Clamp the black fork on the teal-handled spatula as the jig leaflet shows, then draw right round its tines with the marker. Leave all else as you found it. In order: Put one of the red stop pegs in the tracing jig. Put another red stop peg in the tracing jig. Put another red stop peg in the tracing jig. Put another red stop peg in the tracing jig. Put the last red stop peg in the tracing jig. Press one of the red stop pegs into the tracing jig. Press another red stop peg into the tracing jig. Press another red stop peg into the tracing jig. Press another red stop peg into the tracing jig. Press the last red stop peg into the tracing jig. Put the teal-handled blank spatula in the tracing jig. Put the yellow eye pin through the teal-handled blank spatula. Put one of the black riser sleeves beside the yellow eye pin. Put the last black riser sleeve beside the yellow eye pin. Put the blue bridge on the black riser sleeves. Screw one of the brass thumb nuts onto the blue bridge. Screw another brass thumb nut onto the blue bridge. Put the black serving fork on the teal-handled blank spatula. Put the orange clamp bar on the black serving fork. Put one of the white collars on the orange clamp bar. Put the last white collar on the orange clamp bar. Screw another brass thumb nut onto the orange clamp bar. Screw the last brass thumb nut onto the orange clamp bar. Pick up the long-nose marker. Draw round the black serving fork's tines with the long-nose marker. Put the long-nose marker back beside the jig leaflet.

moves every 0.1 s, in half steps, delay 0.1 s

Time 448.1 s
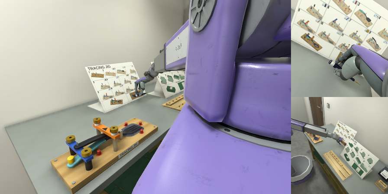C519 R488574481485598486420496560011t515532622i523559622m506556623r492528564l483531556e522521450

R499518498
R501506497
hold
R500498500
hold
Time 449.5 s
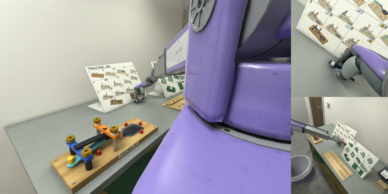C519 R487582481486597483413496550011t515532622i523559622m506556623r492528564l483531556e522529455

R499506498t500512496m500491495
R500504500t500504499i500499500m500497499r500500499
Rt500499500i500501500m500501500r500499500
Rr499500500
Ri500501500m500501500r500500499
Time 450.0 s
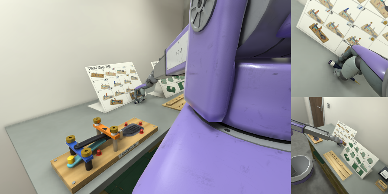C519 R487584481485597482413496550013t515531623i523559622m506557623r492528565l483531556e522531455

Rt500500499i500502500m500501500r500501500
Rt500497499i500503500m500504500
R499500498t500494499i500507500m499511500r500500503l500499504
Rt500491500i500509500m499516500l499500505
Rt500495500m500516500r499502509l499501510
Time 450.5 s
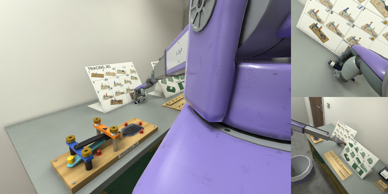C519 R487584481485597482413496550023t515526622i523565623m506563622r492528567l483531558e522531455

Rt500499500m500512500r499502507l500501508
Ri500502500m501503500r499501505l500500503
Rm501497500r500501503l500500504
Rm500495500r500501503
hold
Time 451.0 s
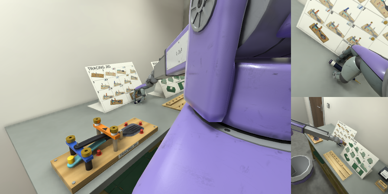C519 R487584481486597482413496550035t515523622i523571623m506574622r492530576l482531567e522531455

Rl500501502
Rt500501501m500499501l500501502
R499490498
R501476497
R505458496t500501500
R509446491t500500499
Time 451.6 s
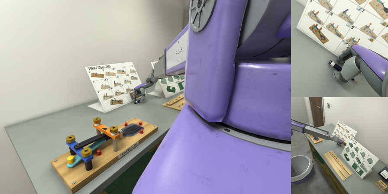C519 R487582481486597482413496550033t515524623i523571623m506572623r492531578l482532570e522529455

R515434485
R523426479
R524434481
R519448483
R509470490
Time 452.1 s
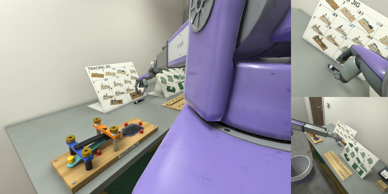C519 R492566477486597482414496550033t515524622i523571623m506571623r492531578l482532570e526514451

R503488497
R500496500
hold
hold
hold
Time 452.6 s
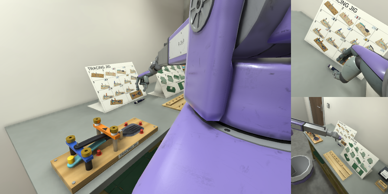C519 R493562476486597482413496550033t515524622i523571623m506571623r492531578l482532570e527511450

hold
hold
hold
hold
hold
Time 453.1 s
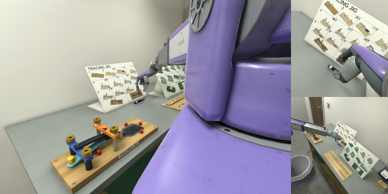C519 R493562476485597482413496550033t515524622i523571623m506571623r492531578l482532570e527511450

done
